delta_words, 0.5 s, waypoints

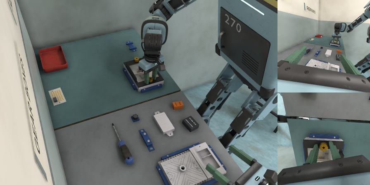R 73 822 873, 0 100 0, -77 0 -64, 35. L 267 690 389, -65 7 76, 76 16 63, 110. Base. Camera 873, 2 72 69, 100 -2 0

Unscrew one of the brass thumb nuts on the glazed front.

R right 1 ccw 28 close 35 L right 0 tipaway 0
